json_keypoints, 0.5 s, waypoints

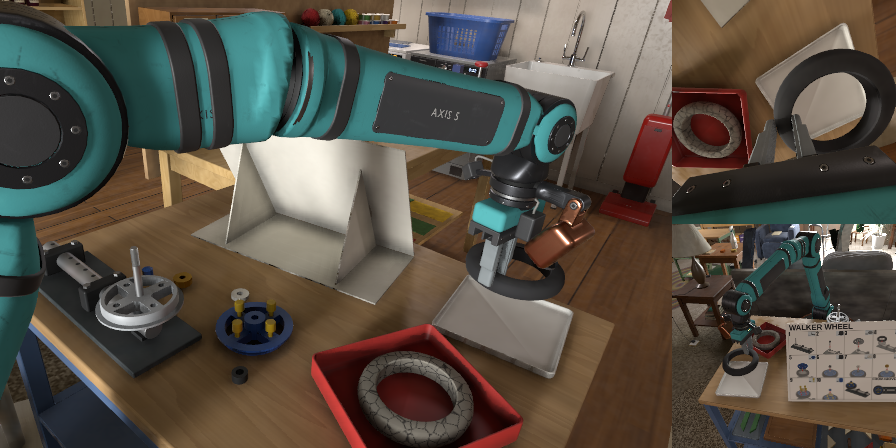R 851 51 120, 0 0 -100, 98 20 0, 23. Camera 337 -352 488, 45 77 -45, 88 -47 7
{"arm": {"points": [850.9, 51.2, 239.9, 829.9, 46.9, 119.9, 871.6, 55.5, 119.9]}}

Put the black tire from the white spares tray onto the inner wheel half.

{"arm": {"points": [759.2, 80.4, 407.3, 750.5, 74.6, 287.4, 767.6, 85.2, 287.3]}}
